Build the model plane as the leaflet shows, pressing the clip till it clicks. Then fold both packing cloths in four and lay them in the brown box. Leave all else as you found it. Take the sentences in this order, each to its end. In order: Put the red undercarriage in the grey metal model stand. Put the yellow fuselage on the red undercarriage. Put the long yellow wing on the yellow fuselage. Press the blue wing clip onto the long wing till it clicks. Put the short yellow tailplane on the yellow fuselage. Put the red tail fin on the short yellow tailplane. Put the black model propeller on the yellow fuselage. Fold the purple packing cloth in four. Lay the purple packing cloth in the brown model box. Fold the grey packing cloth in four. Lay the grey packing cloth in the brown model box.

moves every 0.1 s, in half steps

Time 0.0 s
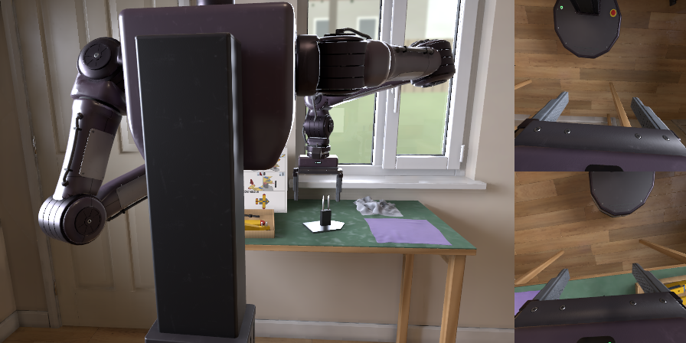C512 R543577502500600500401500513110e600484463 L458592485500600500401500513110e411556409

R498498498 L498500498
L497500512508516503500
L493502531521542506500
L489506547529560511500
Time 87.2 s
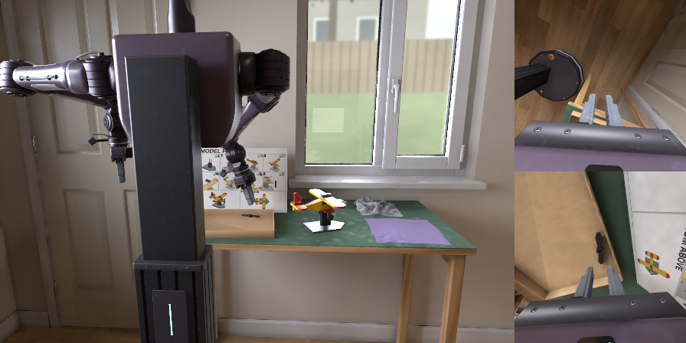C512 R494612606530595490531501595024e506502562 L375577568500600500473500596016e325487519

hold
hold
R502508496
R502524498502498500500
R502538500e479544488
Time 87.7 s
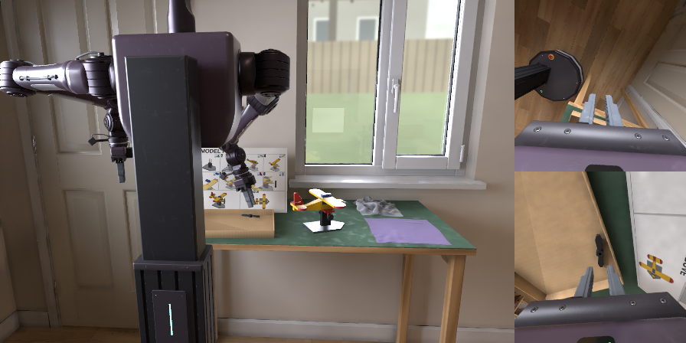C512 R494616606530595491530500595024e505504562 L375577568500600500473500596016e325487519

R502546500e470560481
R502544496e464558478
R504534496
R502520496
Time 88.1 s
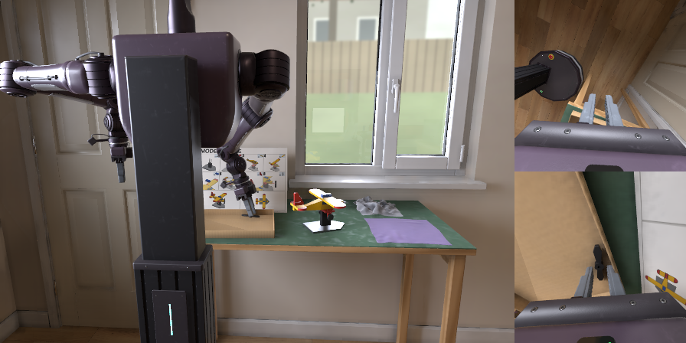C512 R494625606530595490530500595024e499515558 L375577568500600500473500596016e325487519

hold
hold
R502498496500500500477
hold
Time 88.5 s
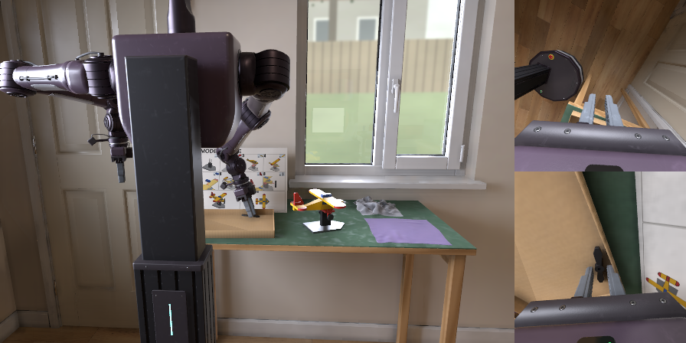C512 R494625606530595491530500595024e498516557 L375577568500600500473500596016e325487519

hold
hold
R503498494
hold
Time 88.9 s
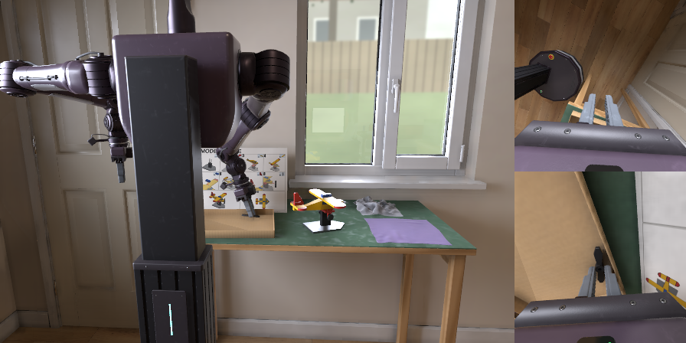C512 R494625606530595491530500595015e498516557 L375577568500600500473500596016e325487519

hold
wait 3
R503498492
hold
hold
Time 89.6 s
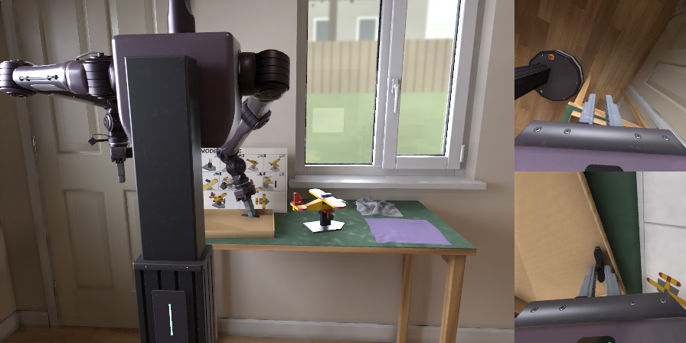C512 R494625606530595491530500595015e498516557 L375577568500600500473500596016e325487519

hold
R505474494
R503448494500500502500
R502422496501500508500
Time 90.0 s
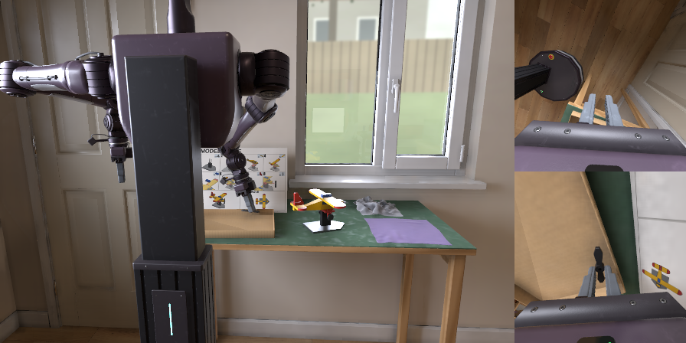C512 R493618606529595491530500596015e504511560 L375577568500600500473500596016e325487519

R499406492500496518500
R489396491499490534500
R479394486499486548500
R472402481500484558500
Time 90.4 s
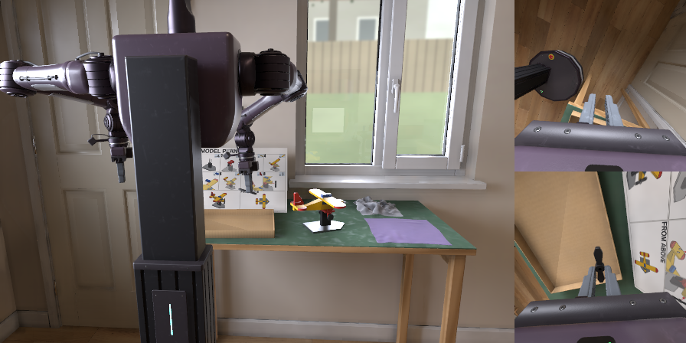C512 R490596604502600493521507598015e529493561 L375577568500600500473500596016e325487519

R464414474500482564500
R461428470499480568500
R459440470499480570500
R459450468499480570500
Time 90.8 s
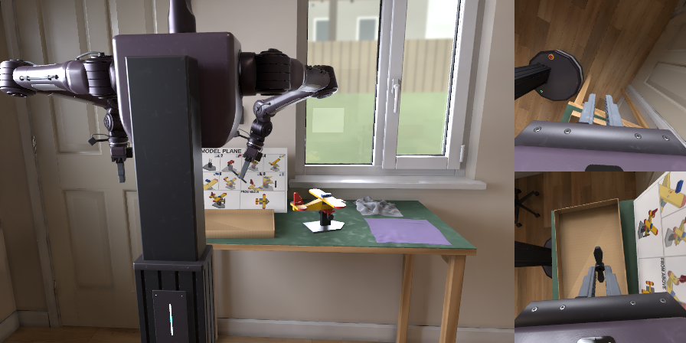C512 R481581598455588489501512599015e553491550 L375577568500600500473500596016e325487519

R459458466499480570500
R463466466501480570500
R467470469501480570500
R473476473501480570500
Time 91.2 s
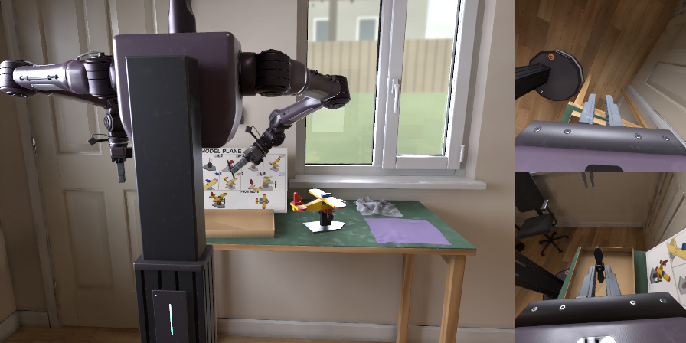C512 R473573591419555480480507598015e562499541 L375577568500600500473500596016e325487519

R480480478501482568500
R489490485500488544500
hold
R500500496500500504500
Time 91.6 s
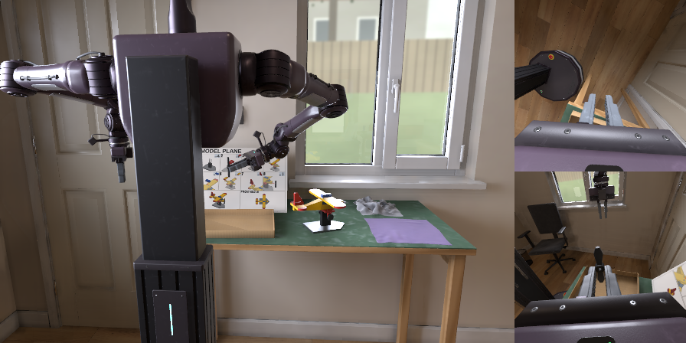C512 R471571589409532473472501596015e560506541 L375577568500600500473500596016e325487519

hold
hold
B500496500
B501489500
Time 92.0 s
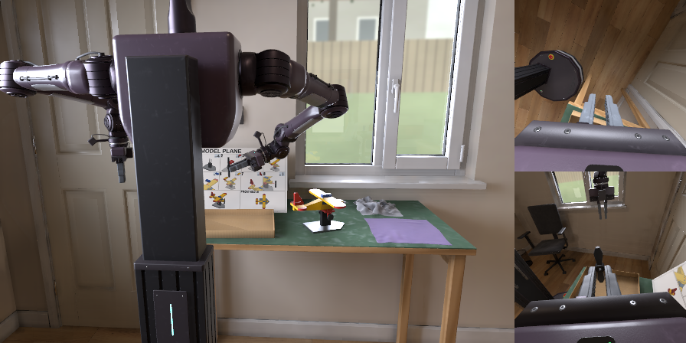C512 R472572589409532474473501596015e561506540 L375578568500600500473500596016e325487519

B501481500
B501474500
B502466500
B503459500
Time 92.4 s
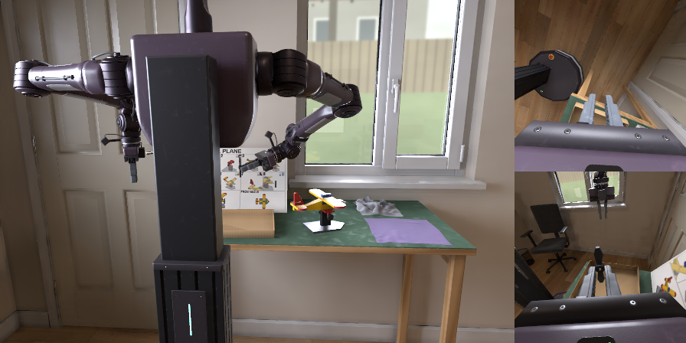C512 R485572589409532474473501596015e572506540 L389577568500600500473500596016e336487519

B503453500
B503448500
B503443500
B504440500
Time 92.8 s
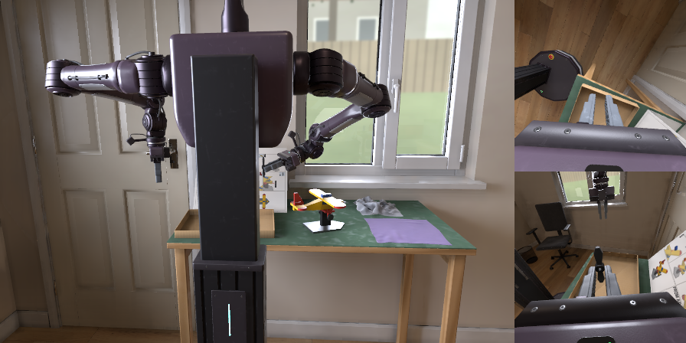C512 R509572588409532474473501596015e594506540 L412577567500600500473500596016e359487518

B504436500
B504434500
B504433500
B504433500
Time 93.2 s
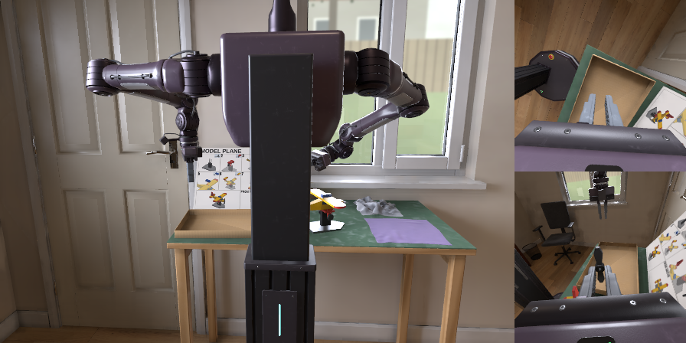C512 R538572588409532474473501596015e623506539 L442577567500600500473500596016e388487518

B504433500
B504436500
B503438500
B503442501
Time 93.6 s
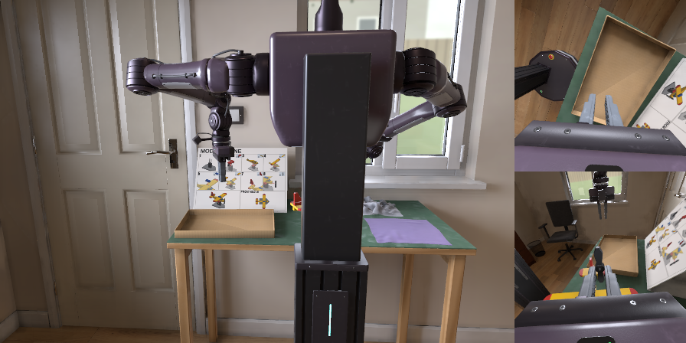C512 R567572587409532474472501596015e652506538 L470577566500600500473500596016e417487517

B503446501
B503452500
B503457500
B503464500
